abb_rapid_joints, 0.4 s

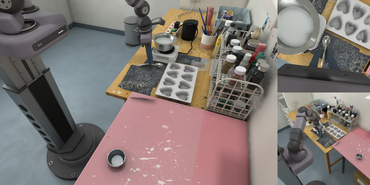R joints -42 61 80 -8 30 30, 476 344 40, 17 6 -98, 31 -95 0, 30. Torso joints 842. Camera 726 -419 581, -28 65 -71, 92 38 -1
MoveAbsJ [-41.6,60.7,80.1,-7.9,30.0,30.4], vmax, fine, tool0;
g_MoveTo 29.9;
Set_torso [841.5];

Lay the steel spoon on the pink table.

MoveAbsJ [-41.6,61.5,82.6,-9.0,26.7,32.1], vmax, fine, tool0;
g_MoveTo 28.2;
